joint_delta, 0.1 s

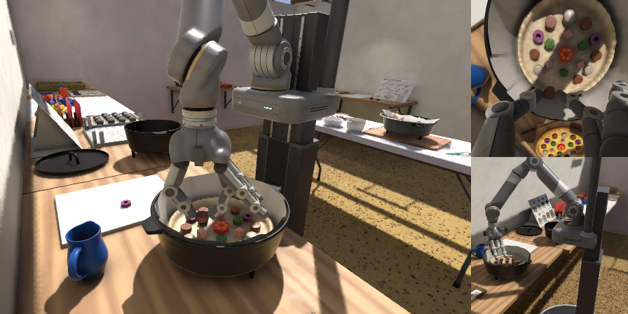R joints -5 40 25 108 -36 44 -107, 526 231 149, -2 2 -100, -77 64 3, 22, tips 0 -24 175, 30 118 163, 0 21 178, -30 119 162. Torso joints 837. Base. Camera 810 601 439, -66 -66 -35, -72 70 5

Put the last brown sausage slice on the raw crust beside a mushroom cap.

R483540480496489458530498t500500500i500504496m500498500r500503497
